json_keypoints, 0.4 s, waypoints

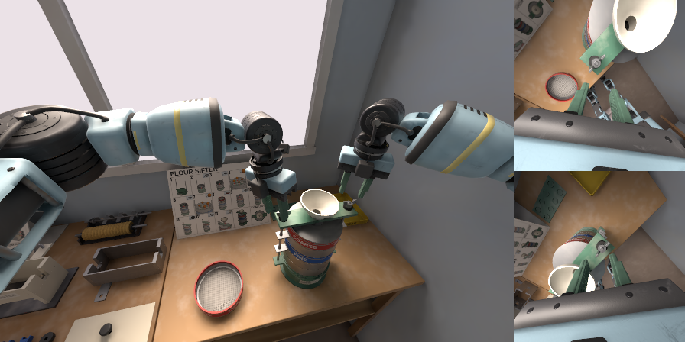R 490 -263 360, 1 0 -100, -40 -92 -1, 38. L 417 -46 355, -7 -20 -98, -70 -69 20, 38. Base. Camera 106 1 695, 82 1 -57, 1 -100 0
{"right": {"points": [489.2, -263.4, 480.0, 501.9, -236.6, 360.1, 478.6, -289.5, 359.8]}, "left": {"points": [425.4, -21.6, 472.7, 396.2, -66.0, 361.2, 436.9, -25.7, 349.8]}, "base": [0.0, 0.0, 0.000]}

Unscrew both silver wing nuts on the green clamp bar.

{"right": {"points": [489.1, -263.3, 480.2, 501.8, -236.5, 360.4, 478.6, -289.4, 360.0]}, "left": {"points": [445.1, -80.6, 475.7, 422.4, -100.3, 355.9, 467.1, -62.7, 355.5]}, "base": [-0.1, 0.1, 0.000]}
